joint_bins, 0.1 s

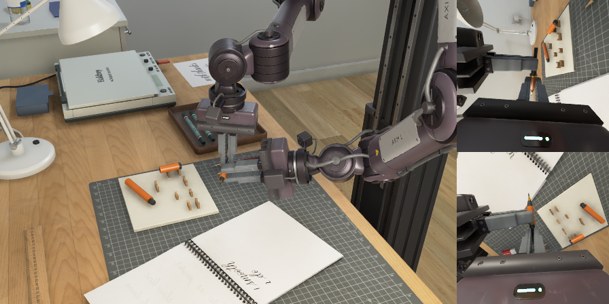R joints -8 4 -53 96 69 -86 103, 285 -28 879, 0 -1 -100, 87 -50 0, 5. L joints 6 26 -103 75 68 2 -50, 296 12 872, 85 -49 -22, -20 10 -97, 10. Torso joints 921. Base. Camera 562 778 1432, -28 -80 -53, -95 33 0

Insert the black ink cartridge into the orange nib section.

128 128 128 128 128 128 128 0 128 129 129 129 129 127 127 1 128 128 128 128
